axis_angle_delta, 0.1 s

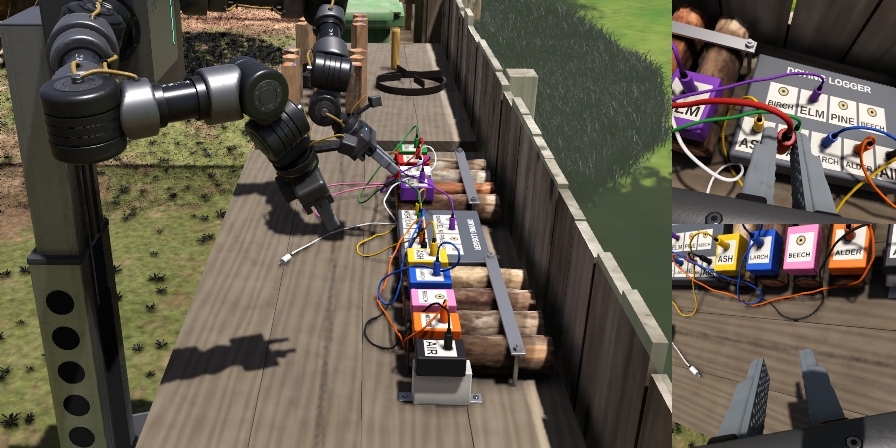R 478 -401 1145, 33 41 -85, 33 -89 -30, 27. L 602 119 1033, 74 0 -67, 1 -100 0, 13. Base. Camera 537 -1652 1701, -3 91 -42, 100 4 0

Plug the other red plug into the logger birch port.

right position: 0.0 0.0 0.0
left position: 0.1 0.0 0.0; rotation: 0.68 0.36 -0.64 0.2; gripper: 0.0
base: 0.0 0.0 0.0
